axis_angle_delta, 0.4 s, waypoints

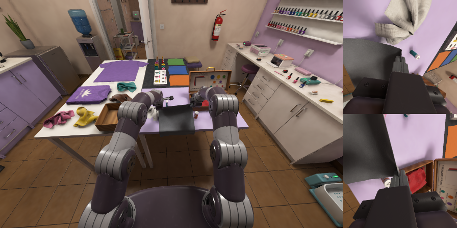R 691 -210 925, 50 14 -85, 86 0 51, 6. L 687 31 916, 49 -7 -87, 87 -1 49, 2. Base. Camera 25 -6 1506, 70 -4 -71, -6 -100 0

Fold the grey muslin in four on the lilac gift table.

right position: 0.0 0.0 0.0; gripper: 0.0
left position: 0.0 0.0 0.0; rotation: 0.55 -0.78 -0.29 0.1; gripper: 0.0
base: 0.0 0.0 0.0
